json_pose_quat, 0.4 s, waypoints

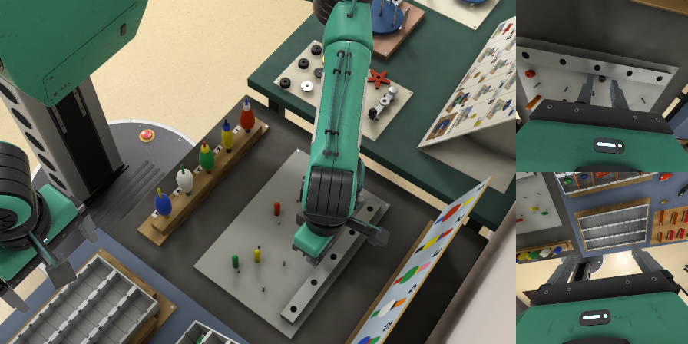R 452 -344 1063, 0 0 -100, 0 -100 0, 110. L 654 -5 793, -1 0 -100, 0 -100 0, 32. Base. Camera 858 -423 1797, -33 41 -85, 79 61 -2
{"right": {"position": [0.452, -0.344, 1.063], "rotation": [0.000, -1.000, 0.000, 0.001], "gripper": 0.110}, "left": {"position": [0.654, -0.005, 0.793], "rotation": [0.002, -1.000, 0.000, 0.003], "gripper": 0.032}, "base": [0.000, 0.000, 0.000]}

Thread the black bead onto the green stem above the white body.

{"left": {"position": [0.653, -0.005, 0.773], "rotation": [0.001, -1.000, 0.000, 0.002]}}
